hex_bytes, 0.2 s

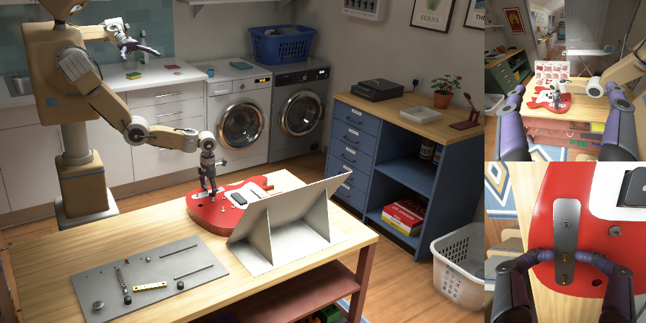R -114 937 1533, 1 100 0, 51 0 -86, 28, tips 0 -22 130, 0 22 130. L -395 435 1753, 61 21 -76, -78 0 -62, 126, tips 0 75 146, 0 -74 147. Base. Camera 979, 1 46 89, 100 -3 0

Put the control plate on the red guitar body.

7FE80080E800800800E618007E481280082E811800800800800800800000800800800800800800800800800
